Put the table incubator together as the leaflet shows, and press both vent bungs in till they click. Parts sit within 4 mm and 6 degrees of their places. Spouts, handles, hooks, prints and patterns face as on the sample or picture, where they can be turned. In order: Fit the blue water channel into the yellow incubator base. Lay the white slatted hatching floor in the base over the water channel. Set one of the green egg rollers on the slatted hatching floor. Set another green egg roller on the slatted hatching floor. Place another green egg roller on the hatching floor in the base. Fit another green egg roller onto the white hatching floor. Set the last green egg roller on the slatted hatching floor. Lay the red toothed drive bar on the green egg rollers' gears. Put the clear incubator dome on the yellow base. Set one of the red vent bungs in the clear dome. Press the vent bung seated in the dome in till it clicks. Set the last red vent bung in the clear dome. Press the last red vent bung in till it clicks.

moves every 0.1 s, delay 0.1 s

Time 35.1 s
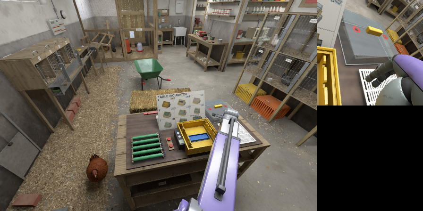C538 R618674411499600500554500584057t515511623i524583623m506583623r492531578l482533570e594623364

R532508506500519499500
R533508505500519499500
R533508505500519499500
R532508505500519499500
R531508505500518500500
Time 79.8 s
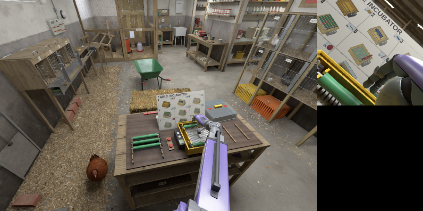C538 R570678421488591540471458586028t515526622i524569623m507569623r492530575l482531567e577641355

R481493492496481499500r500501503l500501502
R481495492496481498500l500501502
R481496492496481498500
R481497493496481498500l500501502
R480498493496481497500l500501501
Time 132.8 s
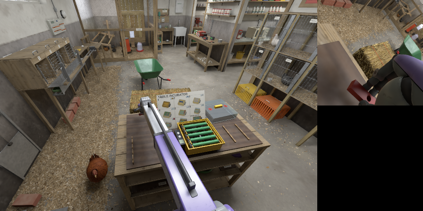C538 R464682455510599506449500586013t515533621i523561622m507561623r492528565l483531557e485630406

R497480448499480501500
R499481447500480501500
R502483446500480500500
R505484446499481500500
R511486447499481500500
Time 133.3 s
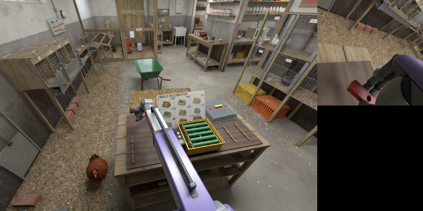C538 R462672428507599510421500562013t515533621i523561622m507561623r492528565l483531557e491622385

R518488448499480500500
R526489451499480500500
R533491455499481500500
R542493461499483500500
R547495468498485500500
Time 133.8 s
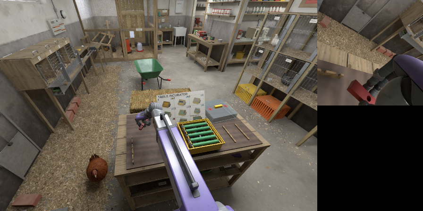C538 R470666404504599512406500534013t515533621i523561622m507561623r492528565l483531557e505617366

R551498474498486500500
R555500479499488500500
R556501484499490499500t501515495m499490496r500501498l501500500
R557502487499491499500
R558503491499492499500
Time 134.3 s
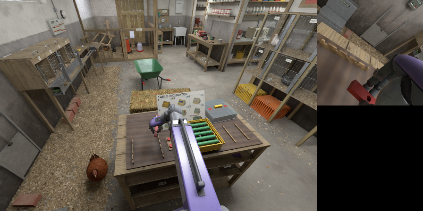C538 R498665388500599512400499508013t515533621i523561622m507561623r492529564l483531557e527616359

R559504492499492499500
R558504493500492499500
R558505494500493499500
R557506494499493499500
R557507494499493499500
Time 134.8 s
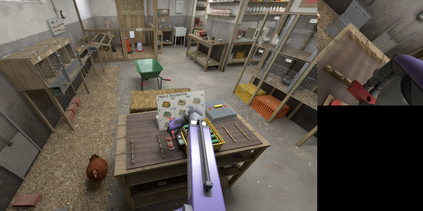C538 R527667384499599512400499493013t515532621i523561622m506560623r492529564l483531556e551618359

R552507494499494499500
R545508495499495499500
R532509496499496499500
R519508498500497499500
R509504499500499499500
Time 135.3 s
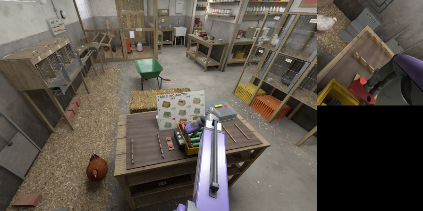C538 R551672381497599511402499483013t515532621i523561622m506560623r492529564l483531556e570621360

hold
hold
hold
hold
R500500500t500515495m499490495
R499500500
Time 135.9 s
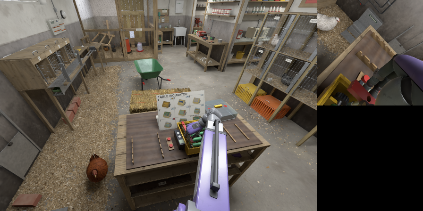C538 R553673381498599511402500482013t515532621i523561622m506560623r492529564l483531556e572622361

R499500500
hold
hold
R501502499502499500500
R501504499504498500500
R501505499504498501500
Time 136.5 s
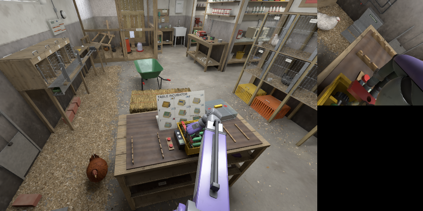C538 R553674381498599513402500481013t515532622i523561622m505560622r492529564l483531556e572622361

R501506499504498501500
R500507499
R500507499
R500508500
R500509500
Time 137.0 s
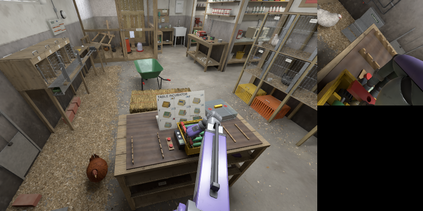C538 R554677381497598517402500479013t515532622i523561622m505560622r492529564l483531556e572626359

R500510499
R500510499
R500506500
hold
R500501500
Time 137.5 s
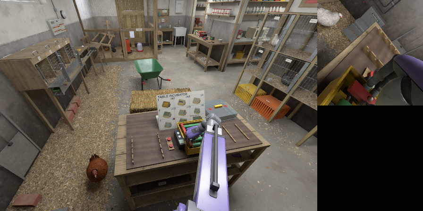C538 R553682381497598517402500479013t515532622i523561622m505560622r492529564l483531556e572629359

hold
Rt499512496i499495499m500493497
R500500500t500504499i500498500m500498499r500500499
R500499500t500499500i500501500m500501500r500500499
Rr499500500
Rt500499500i500501500m500501500r499500500
Ri500501500r500500499
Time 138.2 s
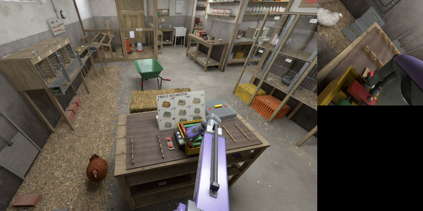C538 R553682381497598517402500479017t515530622i523562623m505562623r492529564l483531556e572629359

R500498500t500497500i500503500m500503500r500500499
R500493499t500496500i500503500
R500488501t500497500i500503500m500504500r500500503l500500502
R499484508500502500500i500502500m500503500l500500508
R498482517499505500500i500502500m501503500r499501509l500500506
R495481529497510500500l500501509
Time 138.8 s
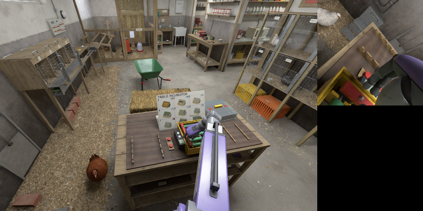C538 R553676383497599517402501481025t514527622i523566622m506567623r492529568l483530561e572626360

R493482539497513500500
R493485544497514500500r500501503l500501505
R494489540497513500500r500501503l500501504
R496492531498510500500
R498495519499507500500i500501500
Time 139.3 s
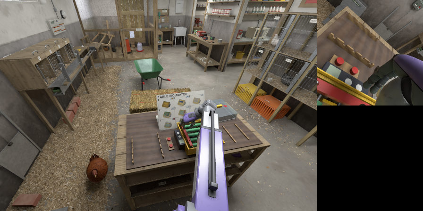C538 R550669403501599510400500503026t514527622i523567623m506568623r492531577l482531569e570619375

R499497509l500501502
hold
hold
hold
hold
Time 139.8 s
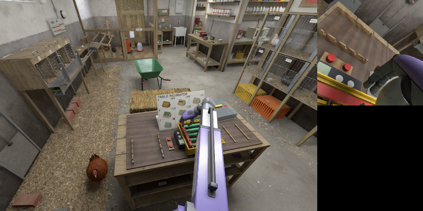C538 R550668407501599510400500507027t514527622i523568623m506568623r492531578l482532570e570618379

hold
B499496500
B497488500
B495479500
B494470500
B492462500
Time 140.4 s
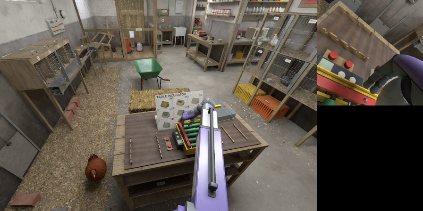C539 R548670408501599510400501507027t514527622i523568623m506568623r492531578l482532570e570620381

B490455500
B489450500
B488444500
B487440500
B486435500
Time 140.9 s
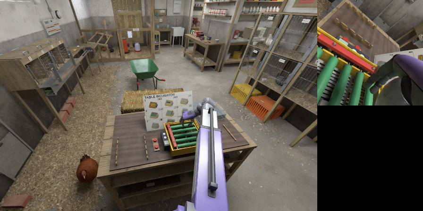C538 R552669410501599510400500507027t514527622i523568623m506568623r492531578l482532570e575619383

B485433500
B485431500
B485432500
B485432500
B485436500
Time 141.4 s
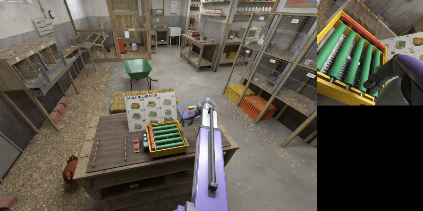C538 R555668412501599510400500506027t514527622i523568623m506568623r492531578l482532570e575618385

B486439500
B488444500
B489448500
B490454500
B492462500
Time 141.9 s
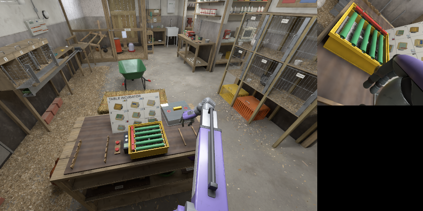C538 R553674414501599510400500506027t514527622i523568623m506568623r492531578l482532570e573624387

B493470500
B495478500
B497487500
hold
hold
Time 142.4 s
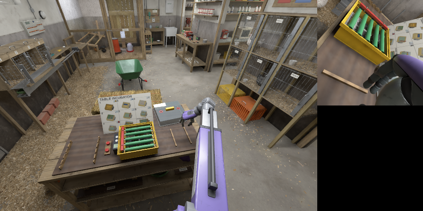C539 R547670407501599510400500506027t514527622i523568623m506568623r492531578l482532570e567620380

R499499500t501499500i500501500m500502500
R498500505500503500500t501498500i500502500
R496500511500506500500m500502500
R493501520499511500500t500499500
R490501528499515500500
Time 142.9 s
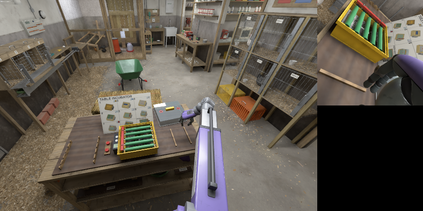C539 R546670410501600510401500510030t515525622i523570623m507570623r492531578l482532570e566620381

R487502533499518501500
R486501535499519501500
R487501536499520501500
R487501537499520501500
R487502537500520501500
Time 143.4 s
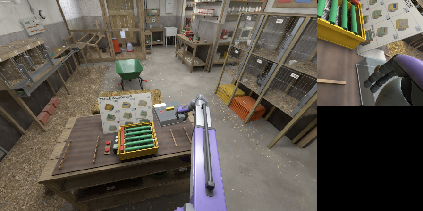C539 R540671427503600506409500541031t515525622i523570623m507570623r492531578l482532570e560621391

R486502536500520500500
R486501536500520501500
R486501537500520501500
R487502536500520501500
R487502535500520501500
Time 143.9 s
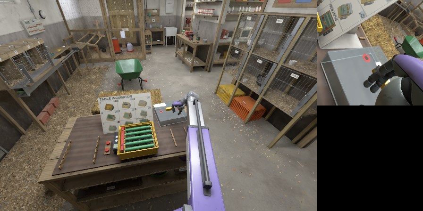C539 R533672446503600502429501571031t515525622i523570623m507570623r492531578l482532570e550622403

R487501536500520501500
R487501536500520501500
R487502534500519502500
R488501531501518501500
R491500524501513501500
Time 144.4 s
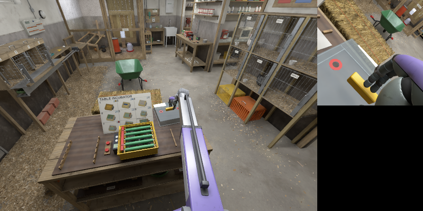C539 R526674465501600500459501591031t515525622i523570623m507570623r492531578l482532570e539623416

R494500515501508501500
R497500507500505500500
hold
R501498499501500500500
hold
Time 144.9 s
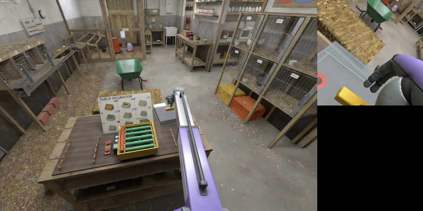C539 R523674473500600499473501596031t515525622i523570623m507570623r492531578l482532570e534623422

hold
R500499499
hold
R501499498
hold
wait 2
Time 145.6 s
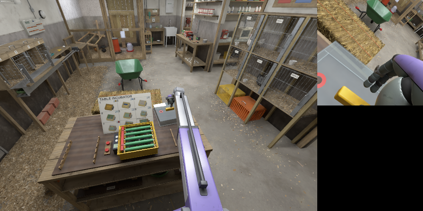C539 R523674473500600500472500596031t515525622i523570623m507570623r492531578l482532570e534624421

R500504499
R501510499499500500500
R501518499
R501522499
R500520498
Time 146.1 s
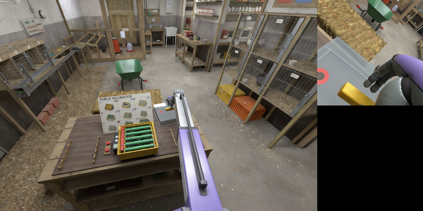C539 R523680473500600499472501596031t515525622i523570623m507570623r492531578l482532570e534627422

R500513499
R500505499
hold
hold
Rt500502500i500501500m500498500
R501499499t500505500i500498500m500495500
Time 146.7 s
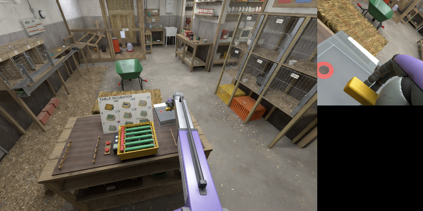C539 R523685472500600499472501596031t515525622i523570623m507570623r492531578l482532570e534633422

hold
Rt500504500m500495500
Rt500504500i500498500m500495500
Ri500498500m499500500
Rt500499500
Ri500498501
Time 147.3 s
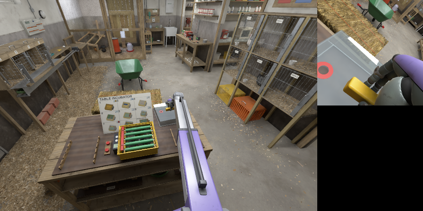C539 R523685472500600499472501596021t515530622i523567623m506566623r492531578l482532570e534633422

Ri500498501
Ri500496500m501500500
Ri500493499
Rt500503499i500496499m500498499
Rt501511497i499493499m500494498r500499497l501500498
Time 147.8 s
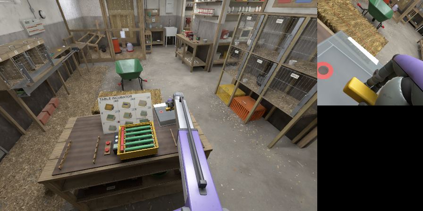C539 R523685473500600499472501596021t515529622i524564623m506566623r492531578l482532570e534633422

Rt502520493i498491497m499490496r500499496l501499496
Rt502521492i498489497m500491496r500499496l502499496
Ri499488497r500499496l502499496
R500497499i499488497r500499496l502500496
R500491499r500499496l501499496
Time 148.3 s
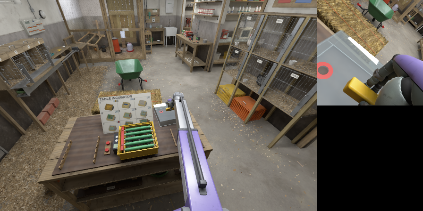C539 R523685472500600499472501596017t515531621i524563623m507563622r492530574l483531565e534633422

R501483497r500499496l501499496
R505472489m499491497r500499496l500499496
R510464478499500500500r500499496
R514464467497501500500r500499496l500501498
R517468460496501501500
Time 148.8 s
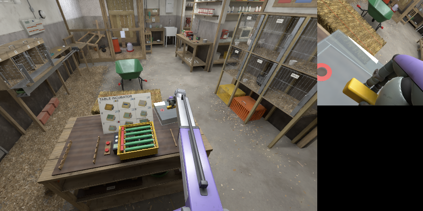C539 R526674466500600498472502596017t515531622i524563623m507564622r492528568l483530559e536625417

R519473455496501501500t503520492r500500497l500501499
R518475453496500500500
R512477450496500500500
R505477450496501500500r500501498
R494478450
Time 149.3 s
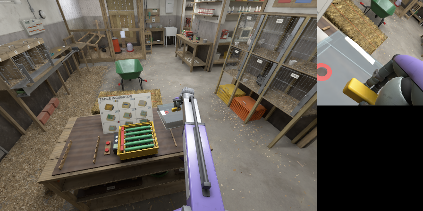C539 R533662442499600492474507596017t515531622i524563623m506564622r492528565l483531557e543612397

R484480452498501499500
R473483455498501499500
R466486459
R459488463499501499500
R456490468500501499500
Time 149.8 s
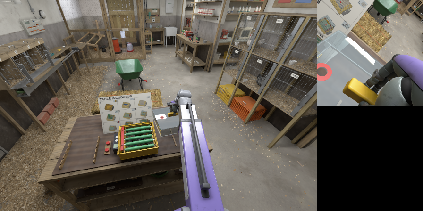C539 R522653419501599490476510596017t515531622i524563623m506563622r492529565l483531557e534605375

R453492472500501499500
R452493475501501499500
R451494478501501499500
R449495480501501499500
R448496482502501499500t504520492r500500498
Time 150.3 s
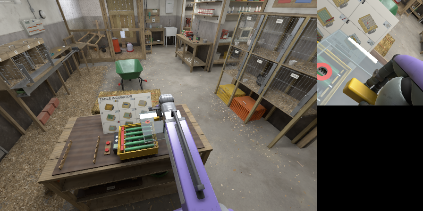C539 R499651406503600491478509597017t515531622i524563623m506564622r492529565l483531557e512603360

R449497484
R448498485502501500500
R449500486502501499500
R451505487
R459511489501500500500
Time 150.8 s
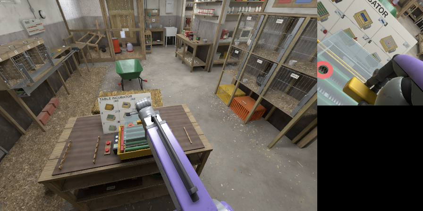C539 R468651397506600495480506598017t516531622i524563623m506563622r492529564l483531557e489603352

R474513493501500500500
R489512496
R498507498
hold
hold
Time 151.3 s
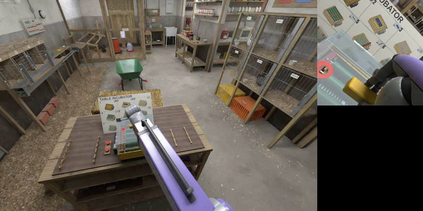C539 R458658395506600496480505598017t516531622i524563623m506563622r492529564l483531557e478609349

hold
hold
hold
R502497500
hold
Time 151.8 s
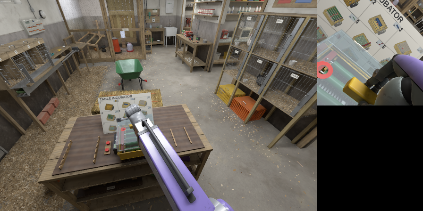C539 R459658395506600496480505598017t516531622i524563623m506563622r492529564l483531557e478609349

R502497500
hold
hold
R501500499501500498500
R501503499501500497500
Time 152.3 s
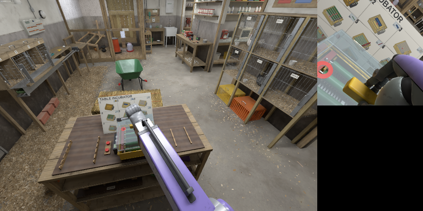C539 R459658395506600496480505598017t516531622i524563623m506563622r492529564l483531557e478609349

R501505500
R501505500500500499500
R499504501
R497502502
R496500502t502520492
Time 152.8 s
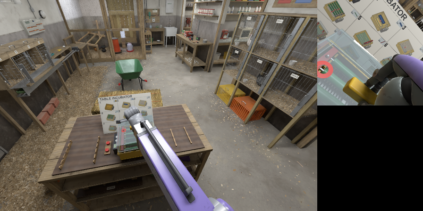C539 R458661395509600497481505598017t516531622i524563623m506563622r492529564l483531557e476612349

R497499502
R500500500501500502500
R503502498502500503500
R505503497502500503500
R505504497502500503500
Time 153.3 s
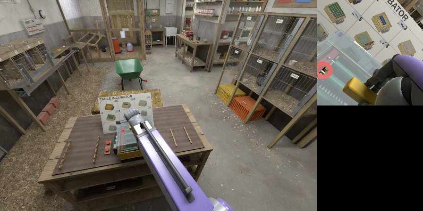C539 R457663396507600498480503598017t516531622i524563623m506563622r492529564l483531557e476613349

R506503497502500503500
R506503497
R504501498501500501500
hold
R501498499
